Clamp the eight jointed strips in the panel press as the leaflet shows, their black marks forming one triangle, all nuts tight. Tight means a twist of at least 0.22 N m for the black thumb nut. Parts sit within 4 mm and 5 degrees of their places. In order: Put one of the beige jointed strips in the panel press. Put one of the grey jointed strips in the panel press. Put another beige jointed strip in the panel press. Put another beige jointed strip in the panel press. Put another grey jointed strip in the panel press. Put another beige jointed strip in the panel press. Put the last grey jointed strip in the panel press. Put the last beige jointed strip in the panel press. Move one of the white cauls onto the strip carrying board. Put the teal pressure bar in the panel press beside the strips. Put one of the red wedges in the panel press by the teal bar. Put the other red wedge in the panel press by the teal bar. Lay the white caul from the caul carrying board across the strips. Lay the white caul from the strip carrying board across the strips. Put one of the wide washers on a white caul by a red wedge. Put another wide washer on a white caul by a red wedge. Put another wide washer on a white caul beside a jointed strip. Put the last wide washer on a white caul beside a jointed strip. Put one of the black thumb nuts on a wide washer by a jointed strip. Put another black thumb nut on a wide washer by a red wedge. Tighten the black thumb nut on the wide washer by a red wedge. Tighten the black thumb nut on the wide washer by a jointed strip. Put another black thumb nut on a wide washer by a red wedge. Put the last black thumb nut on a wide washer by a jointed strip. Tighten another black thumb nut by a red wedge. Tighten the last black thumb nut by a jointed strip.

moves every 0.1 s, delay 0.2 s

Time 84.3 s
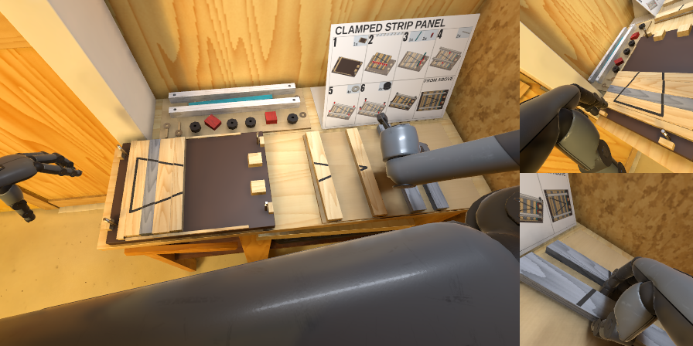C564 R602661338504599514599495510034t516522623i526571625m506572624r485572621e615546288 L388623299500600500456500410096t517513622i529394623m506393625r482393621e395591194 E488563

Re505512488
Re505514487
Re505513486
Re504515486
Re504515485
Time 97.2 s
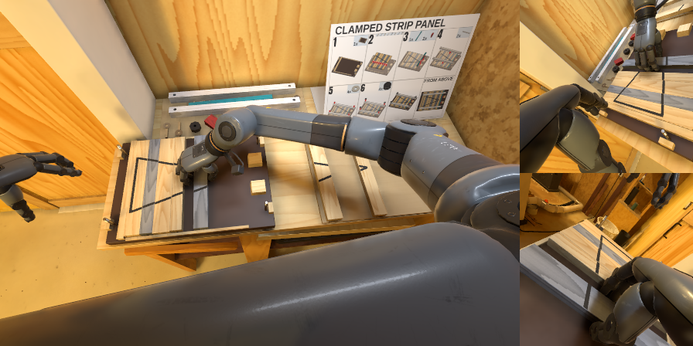C564 R456657323492600496401492486043t517517624i526576625m506576625r485577621e565593308 L388623299500600500456500410096t517513622i529394623m506393625r482393621e395592194 E488563

R505496500498500519500
R504495500498500520500
R494497500499500514500
R484500499
R481501498
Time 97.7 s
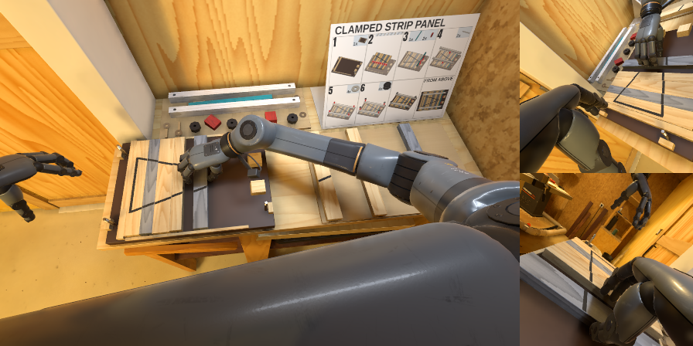C564 R457655323467594493407467487043t517517624i526576625m506577625r485577621e572601297 L388623299500600500456500410096t517513622i529394623m506393625r482393621e395592194 E488563

R485501499500500500500
R492500499
hold
hold
hold
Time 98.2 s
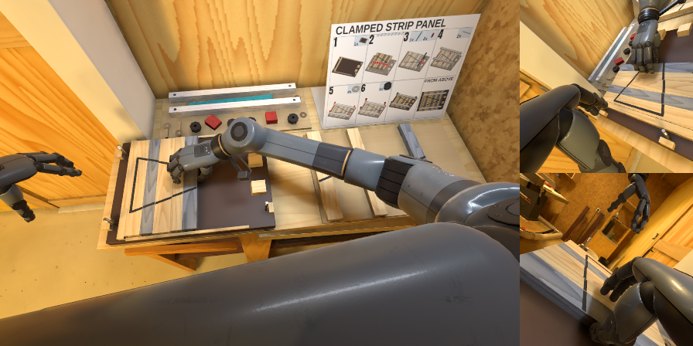C564 R450655323463593493408462487044t517517624i526576625m506577625r485577621e567604297 L389623299500600500456500410096t517513622i529394623m506393625r482393621e395592194 E488563

R498490500501500491500
R499481500502500482500
R509478502503500479500
R523481503503501480500t500498500i500502500m500502500r500502500
R543488504502501487500t500496500i500504500m500503500r500504500
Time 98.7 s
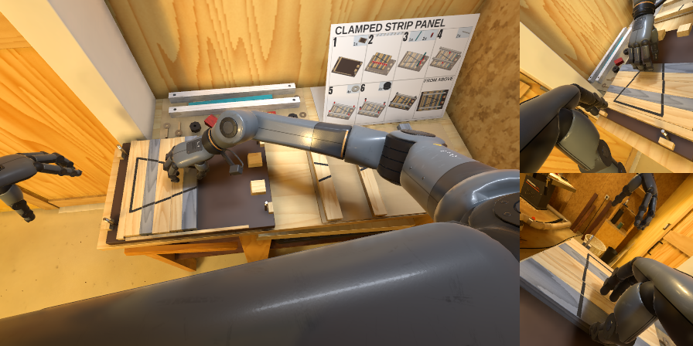C564 R450650322479598495403478486043t517517624i526576625m506577625r485577621e566596305 L388623299500600500456500410096t517513622i529394623m506393625r482393621e395592194 E488563

R559497505m500503500
R567503505r500502500
R567504505500500500500
R566504505500501500500
R564504506
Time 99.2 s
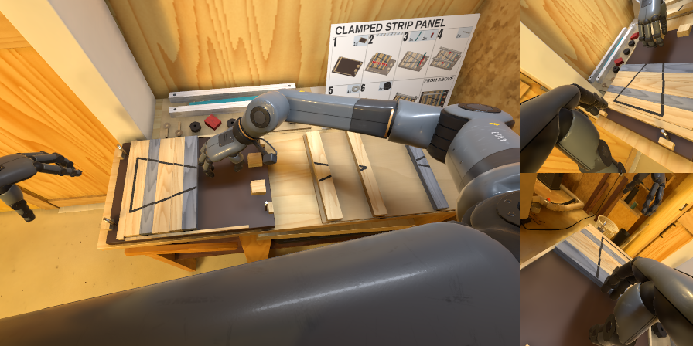C564 R478647325494600498401494487050t517514624i527580625m506580625r484580621e583583308 L388623299500600500456500410096t517513622i529394623m506393625r482393621e395592194 E488563

R564505505
R565505505
R566505505499501500500
R567505506
R566505506
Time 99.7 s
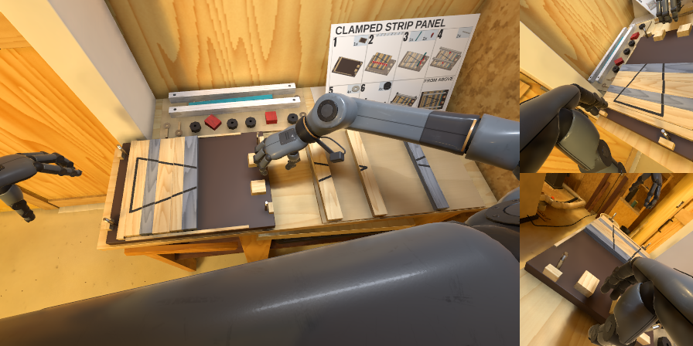C564 R513649328494600498401494488050t517513624i527580625m506580625r484580621e606575292 L388623299500600500456500410096t517513622i529394623m506393625r482393621e395592194 E488563

R562506506
R547510504
R531513503
R516509502
R505503501
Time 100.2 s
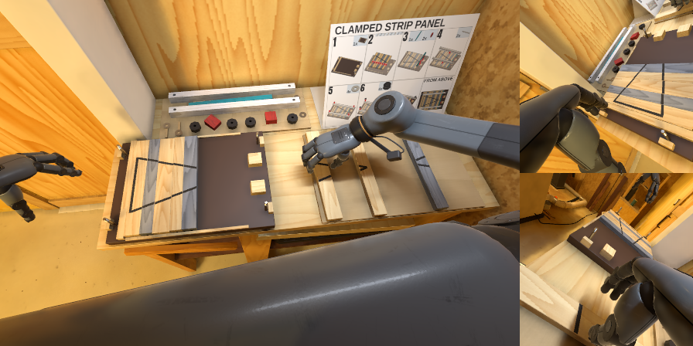C564 R543653331494600498401493489050t517513624i527580625m506580625r484580621e617567279 L388623299500600500456500410096t517513622i529394623m506393625r482393621e395592194 E488563

hold
hold
R499507500
R499515500
R498519500500499500500
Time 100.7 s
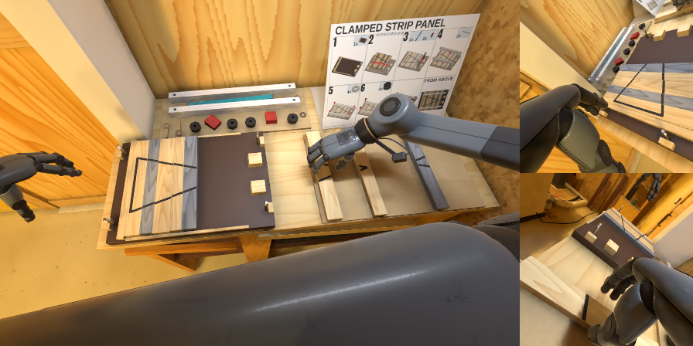C564 R546654331494600497401494489050t517513624i527580625m506580625r484580621e618567278 L388623299500600500456500410096t517513622i529394623m506393625r482393621e395592194 E488563

R498517500
R499510500
Rt500504500i500497500m500497500r500497500
Rt500506500i500495500m500495500r500495500
Ri500495500m500495500
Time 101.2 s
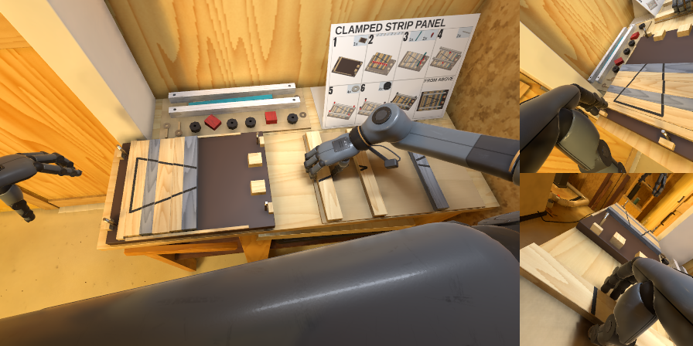C564 R545662331494600497401494488050t517513624i527580625m506580625r484580621e615572278 L388623299500600500456500410096t517513622i529394623m506393625r482393621e395592194 E488563

R500500500t500504500i499494500m500495500r500495500
Rt500504500i499494500m500495500r500495500
Rt500499500i500498500m500499500r500495500
Rt500506499i500497499m500499499r500499500
Rt501513498i500494499m500498499r500499500
R500498500t501518497i499492498m500496499r500498500
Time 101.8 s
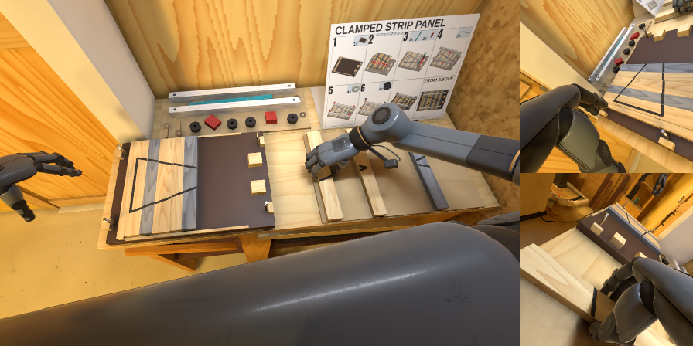C564 R545662331494600498401494488040t517517624i526573625m506574625r485573621e615572279 L388623299500600500456500410096t517513622i529394623m506393625r482393621e395592194 E488563

R500483500
R498467500t501517497i499490498m500494499r500497499
R487455499
R473453498
R456468497500500500500
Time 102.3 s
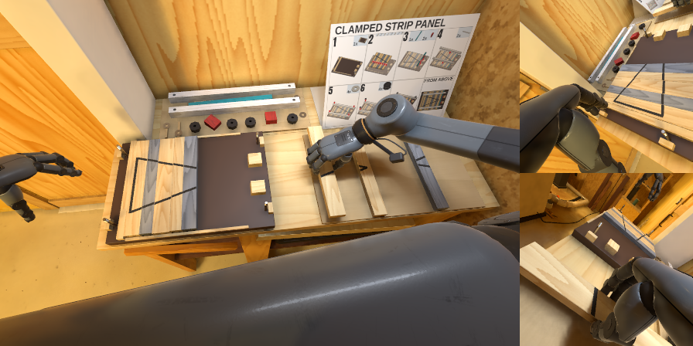C564 R544653331494600498401494488037t517519624i526573625m506573625r485573621e617568278 L388623299500600500456500410096t517513622i529394623m506393625r482393621e395592194 E488563

R443487496
R436497495
R435498495
R435499495
R436499495
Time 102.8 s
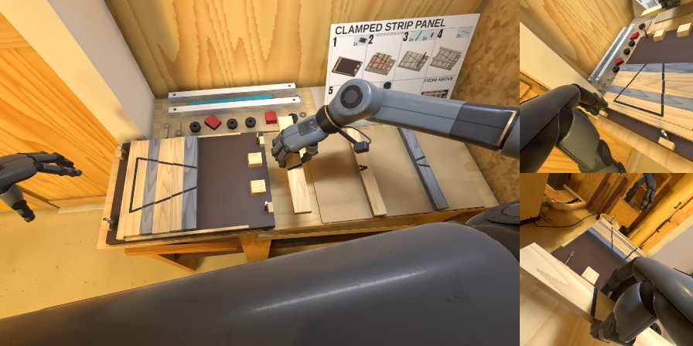C564 R516642329495600497401494488037t517519624i526573625m506573625r485573621e612567288 L388623299500600500456500410096t517513622i529394623m506393625r482393621e395592194 E488563

R436498494e461521529
R436499495500501501500
R437502495
R442507495
R460518497
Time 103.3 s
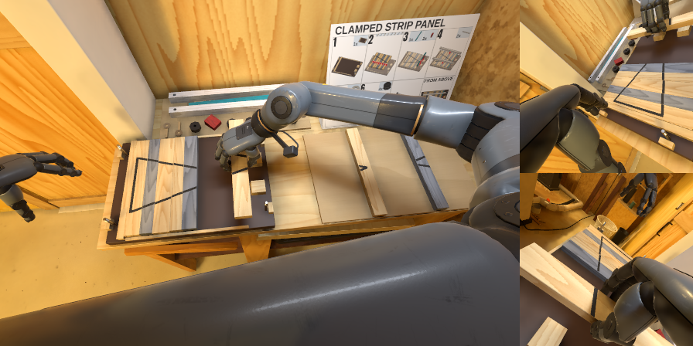C564 R481642326494600497401494488037t517519624i526573625m506573625r485573621e592579305 L388623299500600500456500410096t517513622i529394623m506393625r482393621e395592194 E488563

R481526498
R495519499
R501507500
hold
R501500500
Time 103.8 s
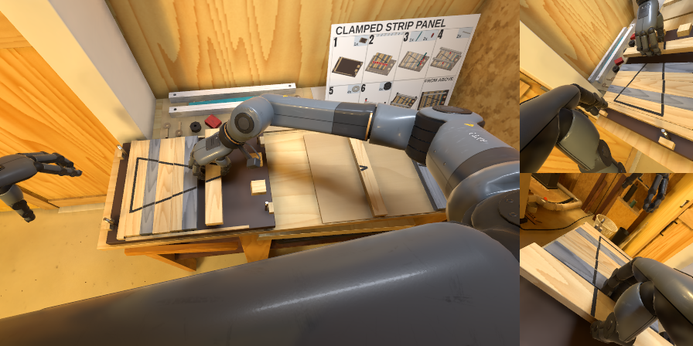C564 R466650324494600497401494488037t517519624i526573625m506573625r485573621e575586310 L388623299500600500456500410096t517513622i529394623m506393625r482393621e395592194 E488563

R500501500
R500507500501500499500
R501514499501500498500
R501515499
R500513499t501513498i500493499m500496499r500499500
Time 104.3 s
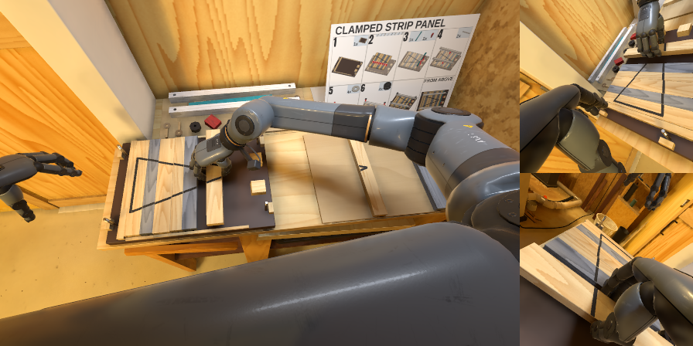C564 R467652325494600498401494488037t517519624i526573625m506573625r485573621e575587309 L388623299500600500456500410096t517513622i529394623m506393625r482393621e395592194 E488563

R500508500t500504500i500498500m500499500
Rt500499500i500501500m500501500r500501500
Rt500499500i500501500r500501500
Rt500499500i500502500m500502500r500502500
Rt500498500i500502500m500503500r500503500
Rt500496500i500505500m500504500r500504500
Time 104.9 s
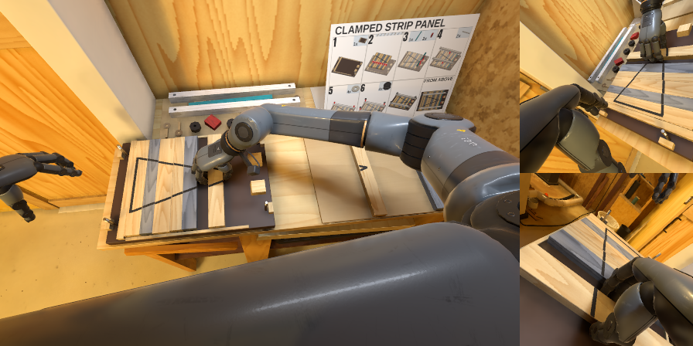C564 R467657324495600498401495488041t517517624i526574625m506574625r485574621e574589308 L388623299500600500456500410096t517513622i529394623m506393625r482393621e395592194 E488563

Rt500497500i500504500
Rt500499500r500502500
hold
R501500500500500501500
R502498500499500508500
R503495499498500516500
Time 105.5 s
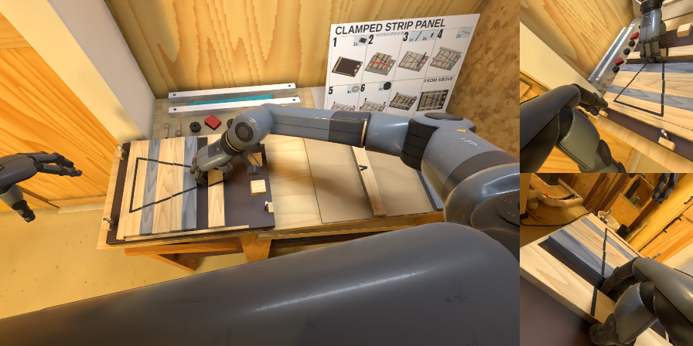C564 R467657324495600498401495488048t517514624i526579625m506578625r485578621e574589308 L388623299500600500456500410096t517513622i529394623m506393625r482393621e395592194 E488563

R505495499498500521500
R504495500498500522500
R494497499499500515500
R483499498500500507500
R480500498
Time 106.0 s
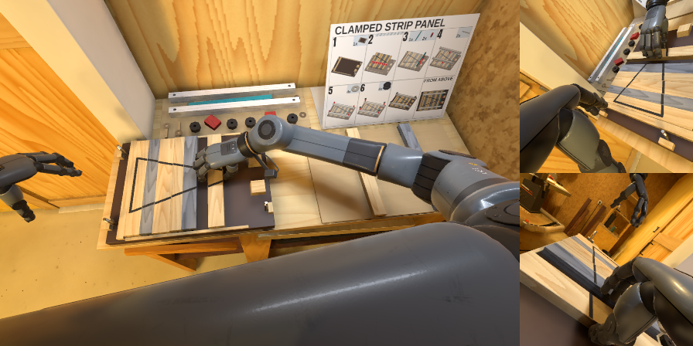C564 R467655324465594495407465489048t517514624i526579625m506578625r485578621e580598296 L388623299500600500456500410096t517513622i529394623m506393625r482393621e394592194 E488563

R484500499t500501500
R492500499
Rt500501499
Rt500502499
hold
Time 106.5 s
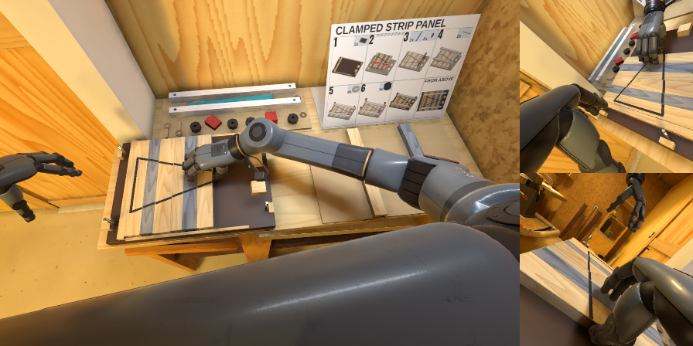C564 R460654324462592495408462489048t517514624i526579625m506578625r485578621e576601295 L389623299500600500456500410096t517513622i529394623m506393625r482393621e395592194 E488563

R499498500500500498500
R497488500501500488500t500500501
R501477500502500479500
R521477503502504480500
R542482503502508487500t500502500i500497500m500498500r500498500
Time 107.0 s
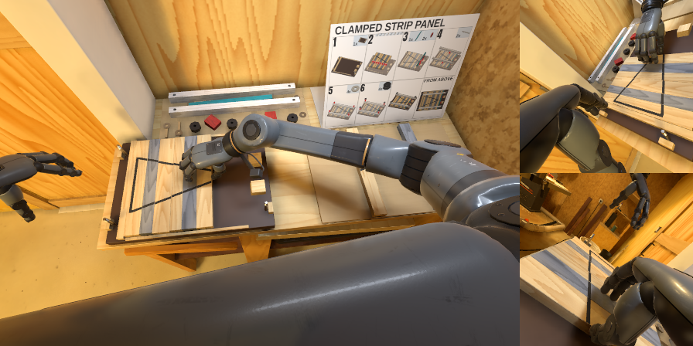C564 R459651323473596496405473488047t517515624i526579625m506578625r485578621e575597301 L388623299500600500456500410096t517513622i529394623m506393625r482393621e395592194 E488563

R559488502501510496500t500505499
R568493501501511503500t500502500
R570498501501511506500
R569498502501511507500t500499500
R566498503501511507500
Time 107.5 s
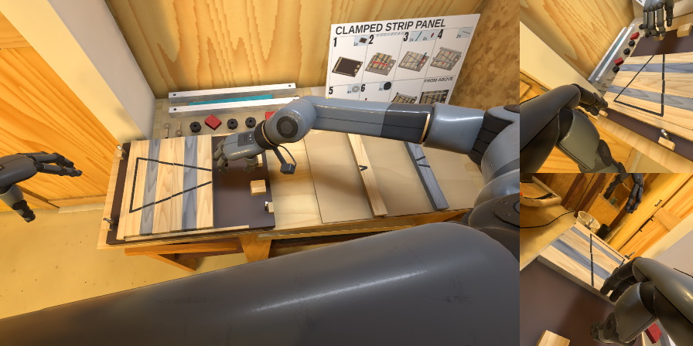C564 R487644325485599502401485504042t517518624i526576625m506576625r485577621e595578303 L388623299500600500456500410096t517513622i529394623m506393625r482393621e395592194 E488563

R565499503501511506500
R565499502501511506500e531482442
R566499502502512506500e524481444
R567500503502512506500e517482448
R567501504502512506500e511489448
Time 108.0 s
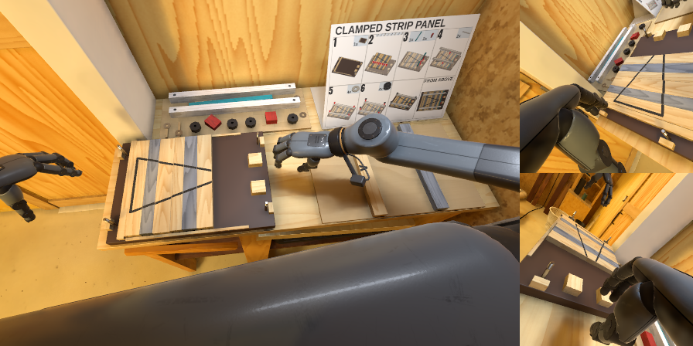C564 R518642326475597507406474522042t517517624i526576625m506576625r485576621e619568274 L388623299500600500456500410096t517513622i529394623m506393625r482393621e395592194 E488563

R567500504502514507500
R569500504501517506500
R569501504500523506500
R566503505498531506500
R559505505496537506500
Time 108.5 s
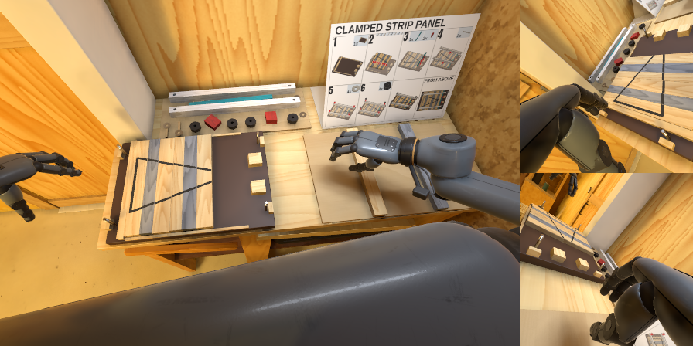C564 R557641329466592518421461547042t517517624i526576625m506576625r485576621e624562245 L388623299500600500456500410096t517513622i529394623m506393625r482393621e395592194 E488563

R548506505495539505500
R538506505494539504500
R532506505493539503500
R530507506493540503500
R529507505493540504500
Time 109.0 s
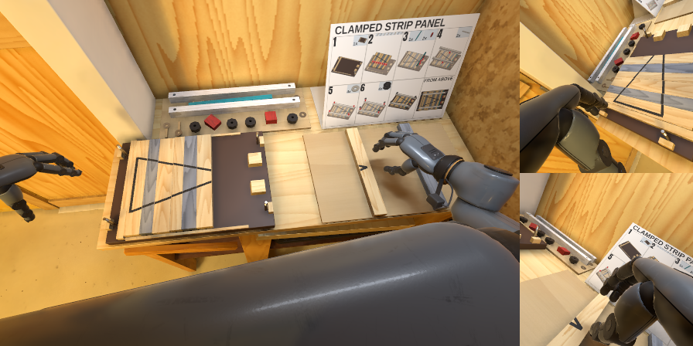C564 R583643332473591531472462588042t517517624i526576625m506576625r485576621e618568222 L388623299500600500456500410096t517513622i529394623m506393625r482393621e395592194 E488563

R529506505493539504500
R529507505493539503500
R529507506493540503500e478536503
R529507506492540504500
R528507506492539504500
